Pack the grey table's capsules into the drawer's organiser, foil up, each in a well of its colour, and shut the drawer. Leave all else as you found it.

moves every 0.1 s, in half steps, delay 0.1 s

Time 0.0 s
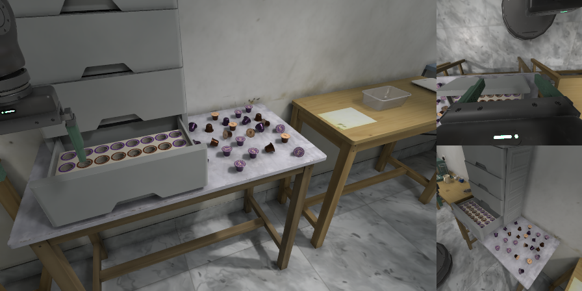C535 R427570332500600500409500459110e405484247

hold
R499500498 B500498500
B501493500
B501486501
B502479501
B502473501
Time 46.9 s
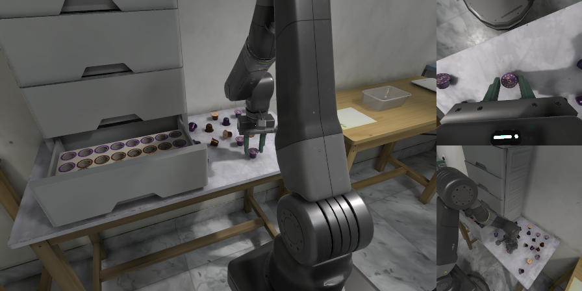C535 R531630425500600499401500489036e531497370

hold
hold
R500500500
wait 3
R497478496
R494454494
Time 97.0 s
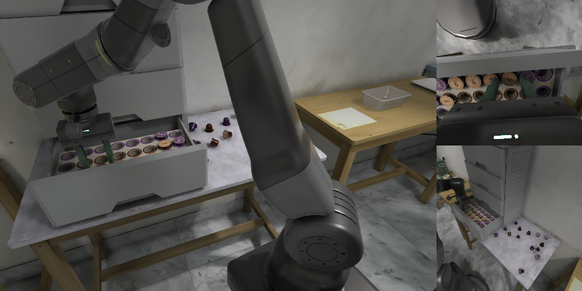C535 R427602373500600500407500464045e497496335

R521456511502500501500
R548454528504502502500
R574468544505504503500
R593482559506504506500
R606494566507504504500
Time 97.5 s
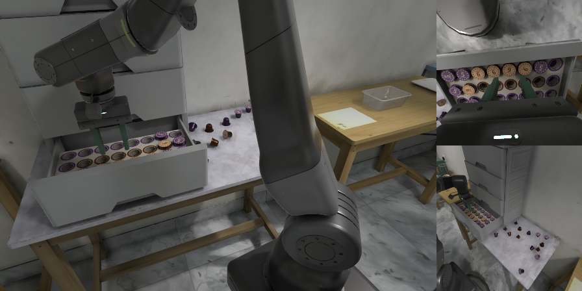C535 R439594380498600503406499465045e507492335

R609502567507506504500
R609506567509506505500
R610506570509504505500
R610508570509504505500
R608510569509506505500
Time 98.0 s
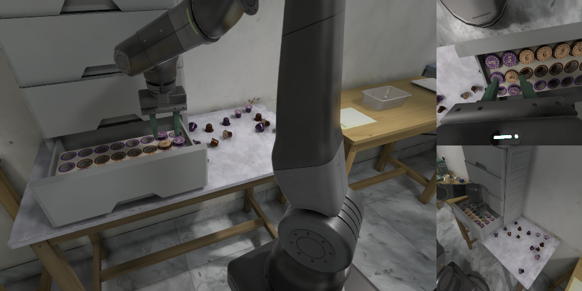C535 R468595399493599510405497469045e524487336

R608512569510506503500
R607514571510506503500
R607516571510506503500
R606518573510504503500
R606520573510504503500
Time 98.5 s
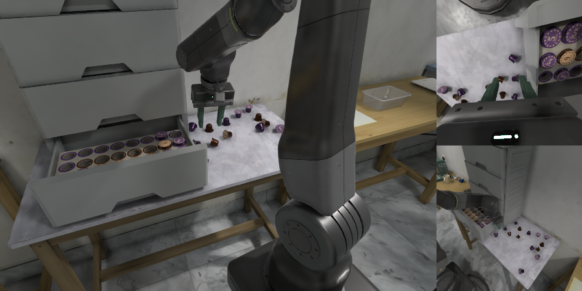C535 R497598418490598518404495474045e532486338

R605522574508506502500
R604524574510506503500
R603528575510506503500
R603528575510506503500
R601530574510506503500
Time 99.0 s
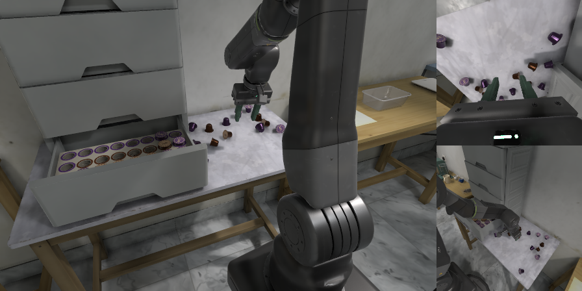C535 R526605438487596526403493478045e536488351

R601532574510506503500
R598536575510506503500
R596536574510504503500
R588536565509504505500
R573536555507504504500
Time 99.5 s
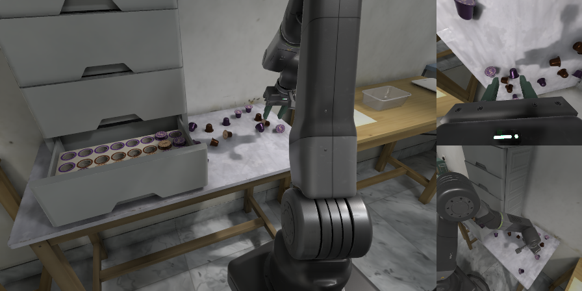C535 R553615458485593535402491482045e545495370

R550536538506504501500
R531534523
R513520509
hold
hold
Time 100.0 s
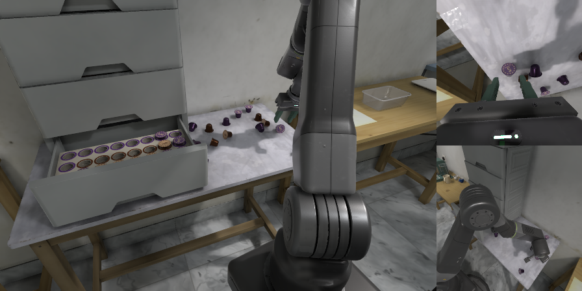C535 R563623466484591538402490484045e551502382

R499496497502500501500
hold
R499508497500504500500
R496526495500506500500
R494536494502506501500
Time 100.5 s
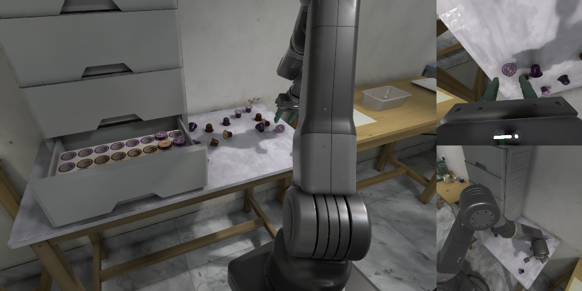C535 R563624466485591539402490485045e551503382

R495534497
R496526498
R496516498
R497508496
hold
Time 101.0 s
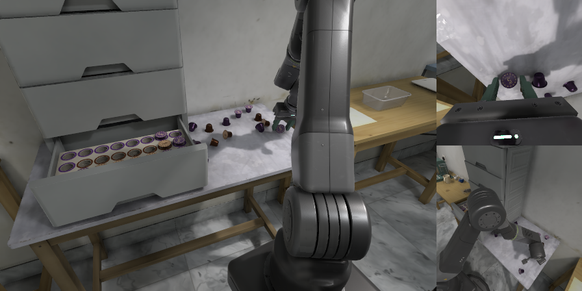C535 R562632466485591540401489487045e551506386

hold
R501498498500500500489
hold
hold
hold
hold
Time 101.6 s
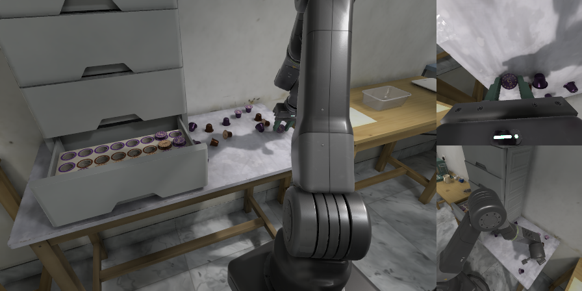C535 R562632466485591539401489487037e551506387

hold
hold
hold
R496498495
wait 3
R497476496502498496500
R491452491501492494500
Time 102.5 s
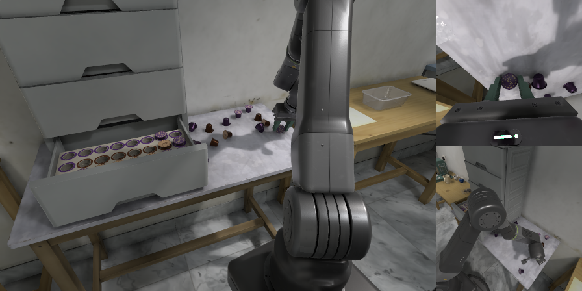C535 R561632465485591539401490487037e550505385

R472436476504478484500
R451434465509464475500
R431438454510452469500
R418448445509442462500
R410454443510438460500
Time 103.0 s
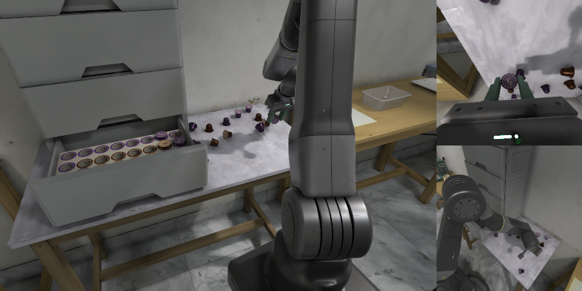C535 R549616457492591541410511457037e541494367

R409456442509438462500
R411460441507438461500
R413462442506436460500
R412466444506436460500
R412468444506438460500
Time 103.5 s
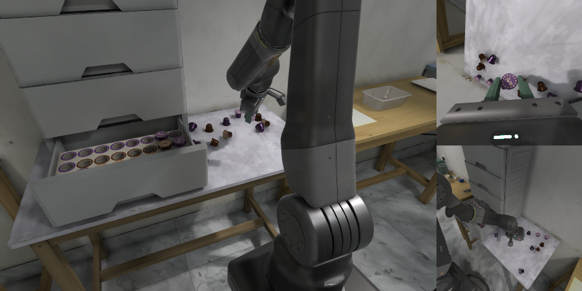C535 R527605443500589545454540421037e535489352

R411470446507440458500
R412472448506442455500
R410474452504442454500
R409474458504442454500
R409476463503444452500
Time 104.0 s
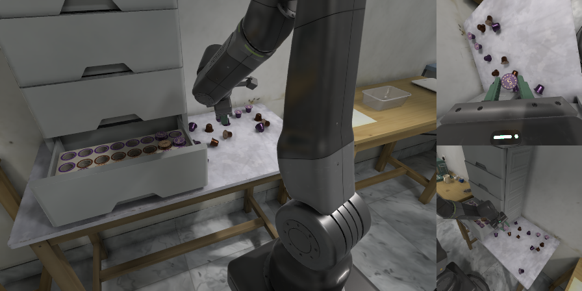C535 R500597427510584553529549417037e529486338

R411480468502448449500
R412486473501450446500
R416492480497452446500
R426500485495456450500
R439508490494464456500
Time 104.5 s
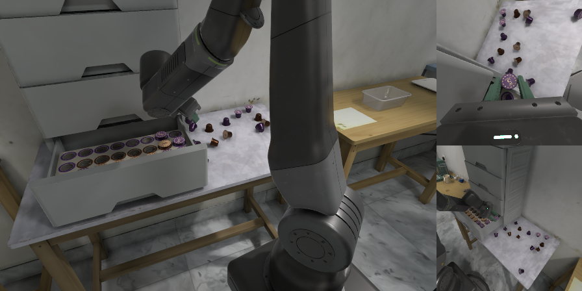C535 R476593420522576561581520445037e514490340

R458520493494476469500
R475530496496484482500
R490522497498492492500
hold
hold
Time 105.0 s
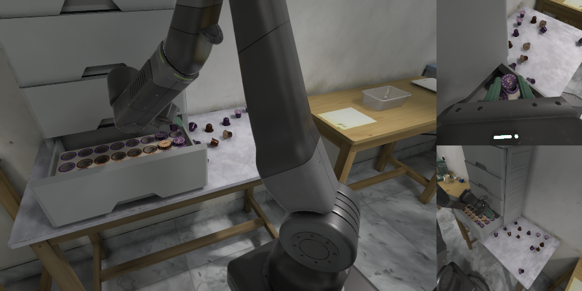C535 R467598419528573562592499460037e505494342

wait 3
R504500502
hold
hold
R503498499
hold
R503500499
R504510497
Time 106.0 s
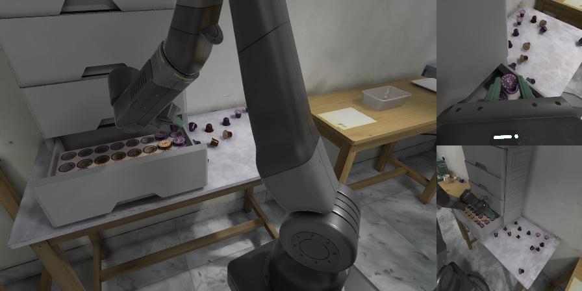C535 R468598419528573562592500460037e506494342

R505520496
R504522497502500501500
R501516498
R500510496
R501504494500500500505
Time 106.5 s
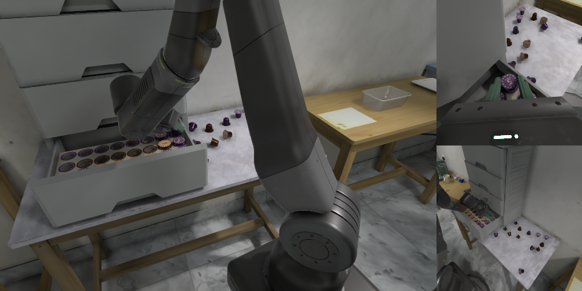C535 R468602418527573563592500460037e503495344

R500502496
R501500498
hold
hold
hold
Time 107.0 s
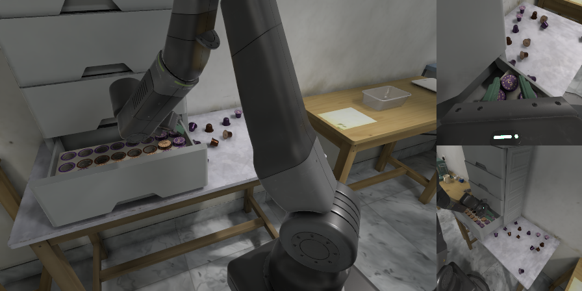C535 R468603418527573563592500460042e503495344

R508476502
R518454505499498502500
R548456512498496508500
R579472522497492514503
R602490534497492519500
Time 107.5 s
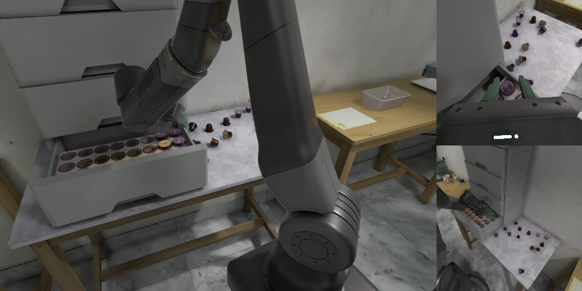C535 R472596419525574563592502461042e511491341

R611506543495492518500
R605518558492492514500
R594524575492494511500
R575530592490500506500
R557532605488502501500
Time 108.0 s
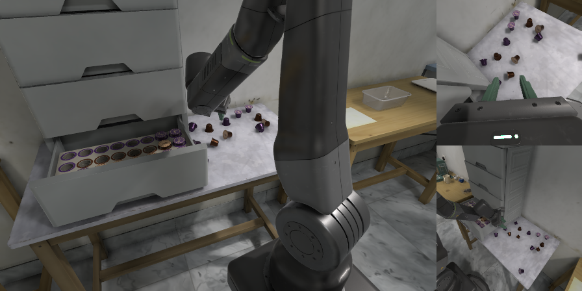C535 R500598433509580559594514468045e528488344

R543532614488502496500
R538532616489504494500
R535534616489504494500
R535536616489504494500
R534536615488504496500
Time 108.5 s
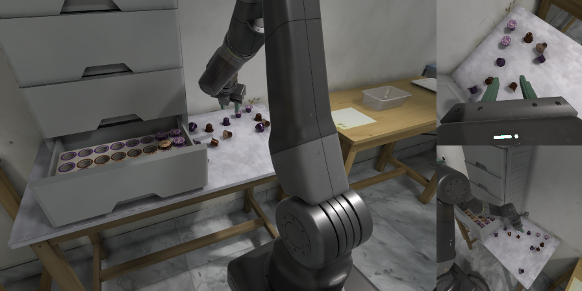C535 R514609467512586549593507464045e523500374

R532536615487504495500
R528536601488502496500
R523534585490502497500
R515532560494502499500
R510532537496502500500
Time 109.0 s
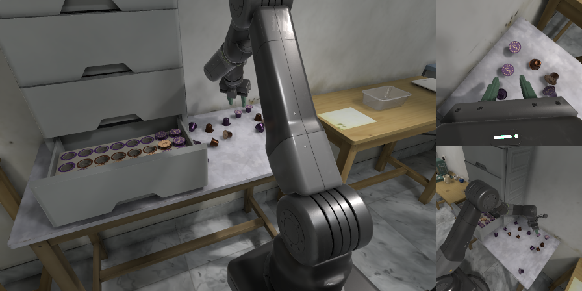C535 R521618493516591539592501461045e522515393

R503518515
R501504503
hold
hold
R498500499
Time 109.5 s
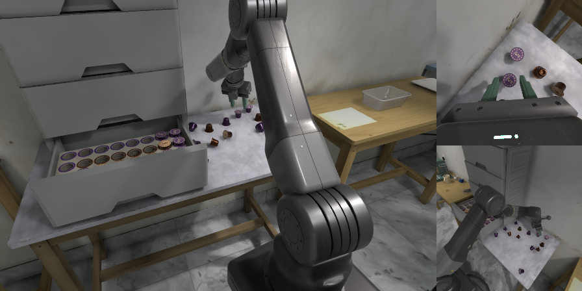C535 R523622498516591537592500460045e522520398

hold
R499506497
R499520497
R499528497
R499528497
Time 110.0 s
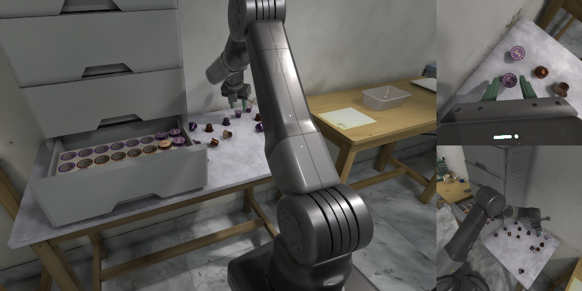C535 R523626498516591537592500460045e521521399

R499520497
R499514497
R500506500
hold
hold
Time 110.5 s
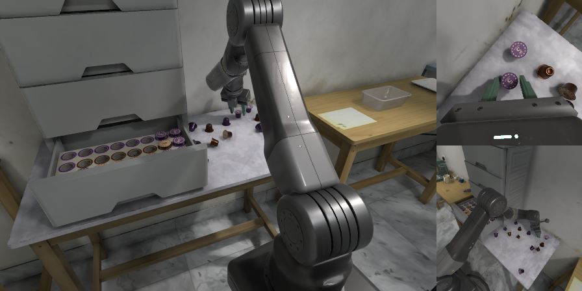C535 R523630498516591537592500460045e521523401

R499498497500500500490
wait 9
R499498497
hold
hold
hold
R498476492
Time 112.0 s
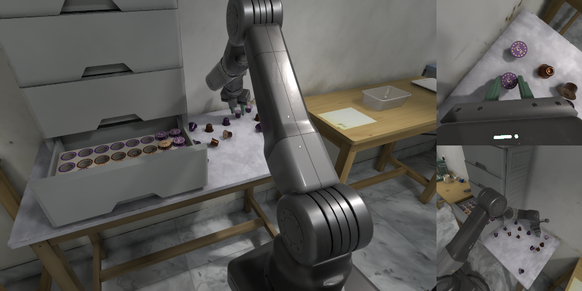C535 R522630498516591537592500460037e521523401

R493452483502498501500
R487438461505496503500
R481440438507492504500
R476444414509490505500
R472450399508488506500
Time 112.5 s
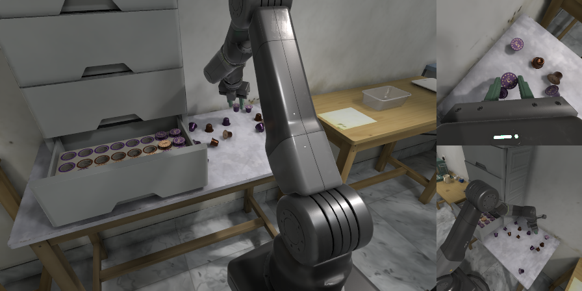C535 R519617487512590542593504464037e522513391

R468456390509486509500
R469460388510486510500
R466462389510488507500
R463462392508488506500
R457462393507488508500
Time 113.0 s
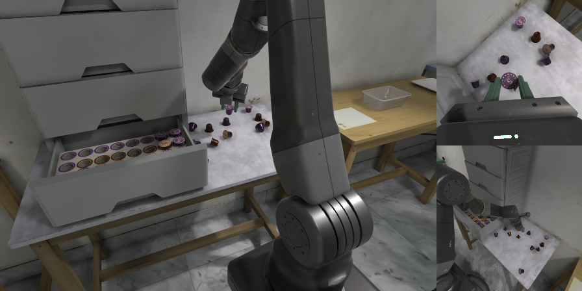C535 R509605455499586551597514478037e527493360

R452464395505488507500
R442466401505490503500
R432466407504490500500
R421470415503492499500
R413472422499494497500
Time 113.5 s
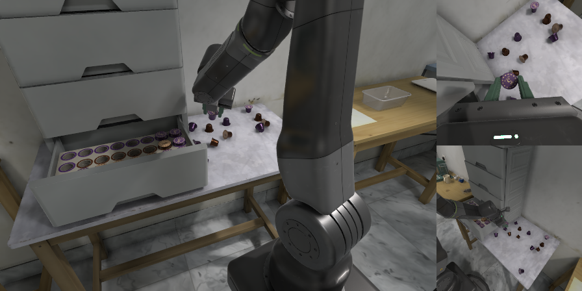C535 R492595429492583555598517488037e531486338

R403478432498498495500
R395482442498500492500
R390490450496500491500
R385494457497502489500
R385500461497504489500
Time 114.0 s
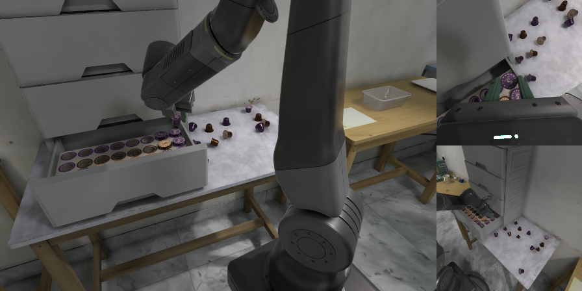C535 R464591413499584554599509488037e521487335

R387504462497504489500
R400508467496502491500
R416516471498502492500
R442524481498500495500
R467530489
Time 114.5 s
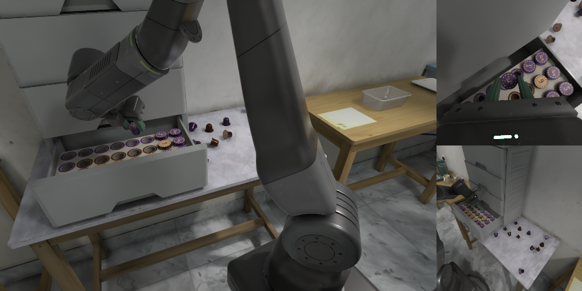C535 R439595405508585552599500485037e501495337

R488520498
R498506499500500500500
hold
hold
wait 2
R505498503
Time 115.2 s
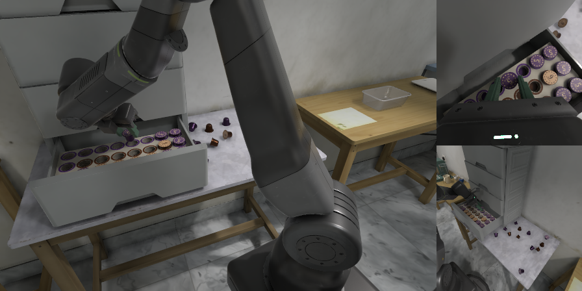C535 R437598404508585551599500486037e498496337

hold
hold
hold
R502510501499500502500
R504522502
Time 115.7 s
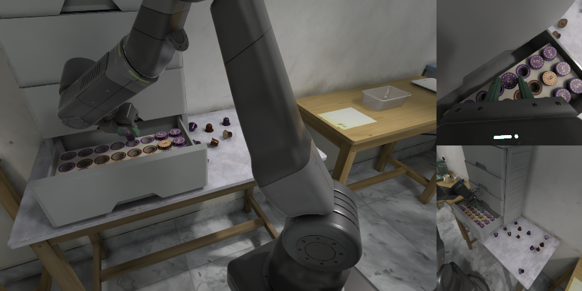C535 R437599405507586551599500486037e498496338

R504524502
R502518501
R504510502
R504504502
R504502502
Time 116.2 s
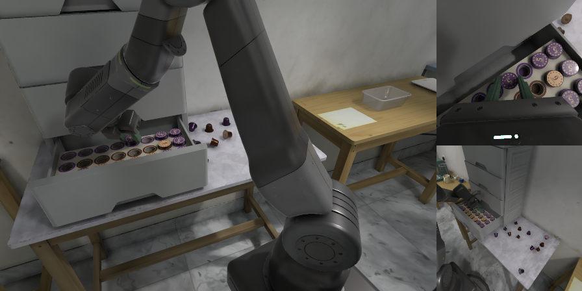C535 R438603405507586551599500486037e496497339

R503502499500502500508
R503502499
hold
hold
hold
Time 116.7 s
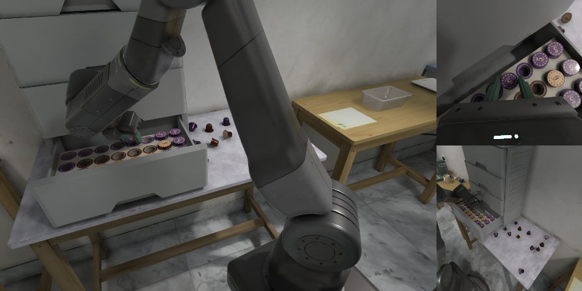C535 R438604405508586551599500485045e495498339

hold
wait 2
R509476500498504504500
R521454502499510506500
R551450507499526515500
R580460511498544526500
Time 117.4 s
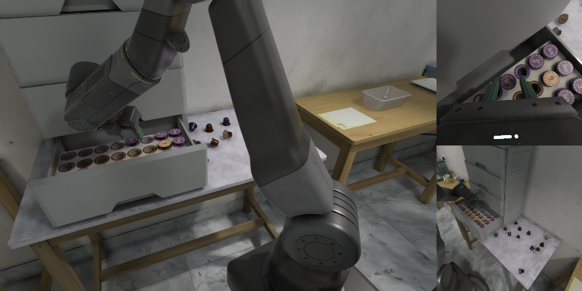C535 R441598406507586550598504479045e503494338

R603472514496560532500
R613486513495568536500
R617496515495570536500
R619500516495570534500
R617504515496570529500
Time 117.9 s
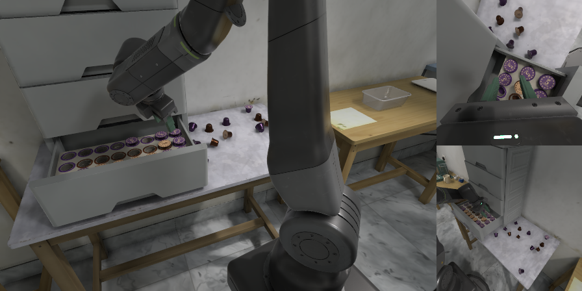C535 R466593409507590543569527433045e519488336

R614508516496572529500
R611514516496574529500
R611518516497574528500
R611522516498572526500
R610524516498574524500
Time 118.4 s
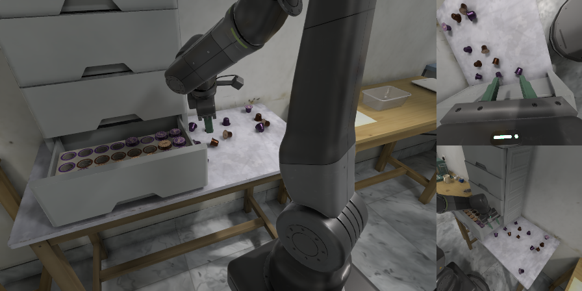C535 R500597414506594534495534406045e535485333

R609526517497574523500
R606528518497574523500
R606530518498576521500
R606532518497576519500
R608534519497574519500
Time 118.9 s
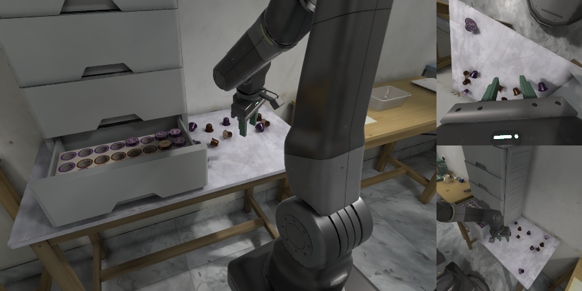C535 R527604418506596527433524429045e538485337

R607534521497576519500
R605534520498576517500
R603536519496574516500
R594536519497568514500
R580536516497560510500
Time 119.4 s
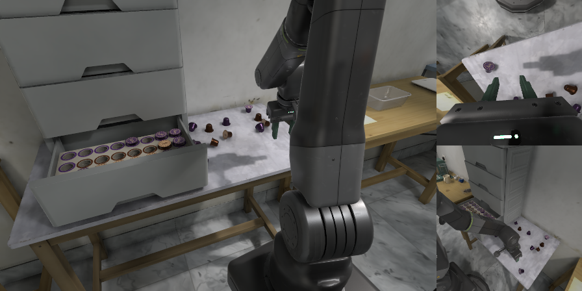C535 R558614424504598519400505498045e544489354

R558536511496544507500
R539534507498526504500
R519520503499512502500
R504506500500504500500
hold
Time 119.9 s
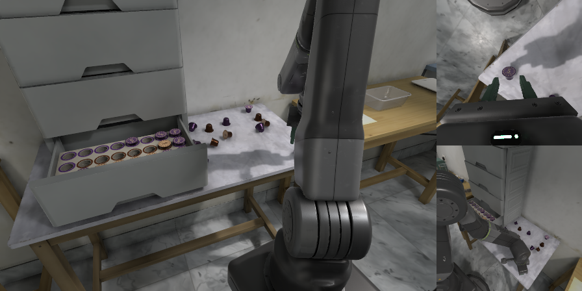C535 R570622426504599516404500527045e548492363

hold
hold
hold
R496500498
R495500497
hold
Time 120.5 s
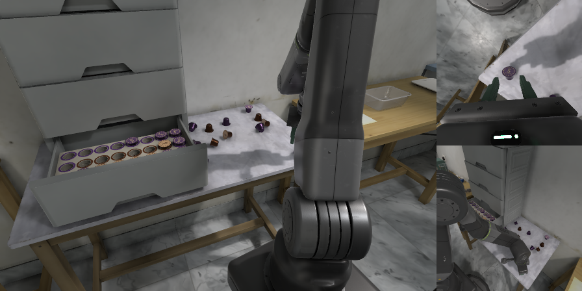C535 R570622426505599516404500527045e548492363

hold
hold
R501518498502498501500
R502536496
R502538496501498498500
